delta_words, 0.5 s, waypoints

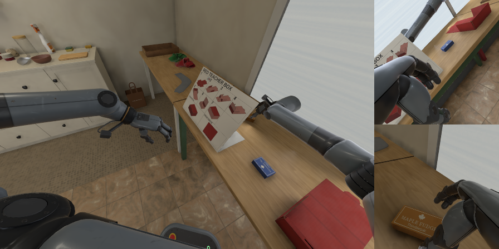R 416 499 589, -38 88 27, 58 0 82, 78, tips 17 0 124, 28 94 125, 6 94 125, -13 40 66. L -114 408 311, 20 98 1, -98 20 -7, 50, tips 17 -14 123, 27 -80 124, 6 -80 124, -13 -40 67. Base. Head 11 46. Camera 563, 0 72 70, 100 0 0

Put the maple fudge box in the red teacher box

R left 23 down 44 away 23 tipaway 0 close 13t500505500i500495500m500495500r500500500 L right 0 tipaway 0 open 1t500501500i500501500m500500500r500499499 B500500500
